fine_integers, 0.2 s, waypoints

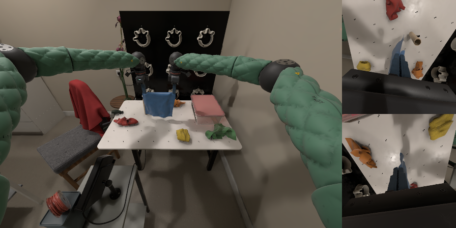R 945 11 244, 0 6 -100, -100 -3 0, 2. L 937 219 244, 0 -6 -100, 100 3 0, 2. Base. Head 2 36. Camera 155 5 636, 80 3 -60, 4 -100 0
94481,1143,24350,-22310,21543,615,173,93702,21920,24428,21572,22249,-579,182,0,0,0,353,6297

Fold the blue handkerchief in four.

94463,1114,24371,-22315,21561,595,0,93688,21940,24449,21586,22255,-558,287,-4,-4,1,339,6281
